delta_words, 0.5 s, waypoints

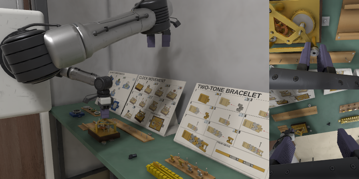R 109 -28 1021, 0 100 0, 54 0 -84, 94. L -165 336 1124, 0 100 0, -35 0 94, 18. Base. Camera 424, 0 17 98, 100 2 0

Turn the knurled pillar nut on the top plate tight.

R right 0 L right 0 cw 38 open 15
